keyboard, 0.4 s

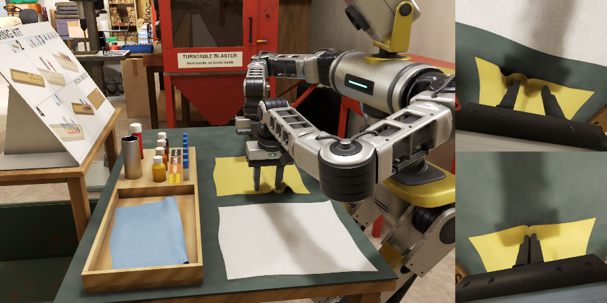R 78 438 1049, 1 100 -9, 99 0 11, 2. L 97 435 848, -2 98 18, -99 0 -12, 44. Base. Camera 453, 0 37 93, 100 1 0

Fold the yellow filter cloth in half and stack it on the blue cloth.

R> x2 L> f2
